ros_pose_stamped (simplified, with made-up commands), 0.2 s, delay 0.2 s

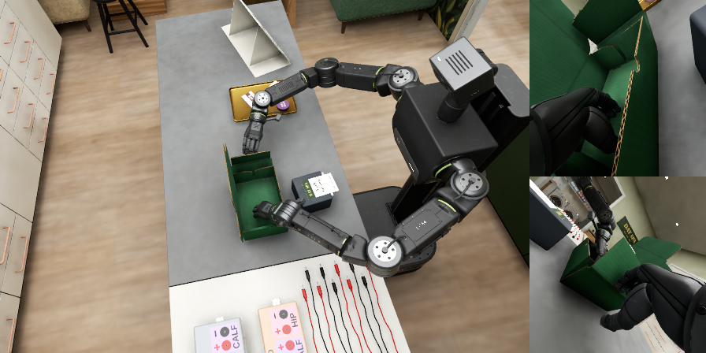R 618 -188 74, 33 49 -81, 23 79 57, 49, tips 13 8 104, 17 69 105, 3 71 105, -10 71 102, -23 73 92. L 615 52 15, 0 -1 -100, -63 77 -1, 46, tips 12 -10 104, 17 -70 105, 3 -68 105, -11 -70 102, -23 -72 92. Base. Camera 679 547 1156, -6 -50 -86, -98 20 -4
right_pose: {position: {x: 0.6185, y: -0.1877, z: 0.0736}, orientation: {x: 0.161, y: 0.938, z: 0.282, w: 0.125}}
right_gripper: {position: 0.0493}
right_thumb: {thumb_x: 0.0128, thumb_y: 0.0080, thumb_z: 0.1044}
right_index: {index_x: 0.0174, index_y: 0.0692, index_z: 0.1055}
right_middle: {middle_x: 0.0031, middle_y: 0.0706, middle_z: 0.1052}
right_ring: {ring_x: -0.0103, ring_y: 0.0714, ring_z: 0.1024}
right_little: {little_x: -0.0231, little_y: 0.0728, little_z: 0.0916}
left_pose: {position: {x: 0.6147, y: 0.0516, z: 0.0146}, orientation: {x: -0.336, y: 0.942, z: -0.003, w: 0.001}}
left_gripper: {position: 0.0461}
left_thumb: {thumb_x: 0.0119, thumb_y: -0.0102, thumb_z: 0.1040}
left_index: {index_x: 0.0172, index_y: -0.0700, index_z: 0.1053}
left_middle: {middle_x: 0.0030, middle_y: -0.0678, middle_z: 0.1049}
left_ring: {ring_x: -0.0107, ring_y: -0.0698, ring_z: 0.1023}
left_little: {little_x: -0.0228, little_y: -0.0722, little_z: 0.0920}
base: {forward: 0.0000, left: 0.0000, turn_left: 0.000}

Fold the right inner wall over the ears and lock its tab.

right_pose: {position: {x: 0.6197, y: -0.1369, z: 0.0849}, orientation: {x: 0.105, y: 0.934, z: 0.324, w: 0.108}}
right_gripper: {position: 0.0515}
right_thumb: {thumb_x: 0.0129, thumb_y: 0.0073, thumb_z: 0.1044}
right_index: {index_x: 0.0177, index_y: 0.0728, index_z: 0.1055}
right_middle: {middle_x: 0.0031, middle_y: 0.0705, middle_z: 0.1052}
right_ring: {ring_x: -0.0103, ring_y: 0.0714, ring_z: 0.1025}
right_little: {little_x: -0.0229, little_y: 0.0725, little_z: 0.0921}
left_pose: {position: {x: 0.6137, y: 0.0528, z: 0.0032}, orientation: {x: -0.335, y: 0.942, z: 0.002, w: -0.001}}
left_gripper: {position: 0.0455}
left_thumb: {thumb_x: 0.0130, thumb_y: -0.0110, thumb_z: 0.1046}
left_index: {index_x: 0.0173, index_y: -0.0687, index_z: 0.1057}
left_middle: {middle_x: 0.0030, middle_y: -0.0684, middle_z: 0.1050}
left_ring: {ring_x: -0.0107, ring_y: -0.0700, ring_z: 0.1023}
left_little: {little_x: -0.0228, little_y: -0.0715, little_z: 0.0919}
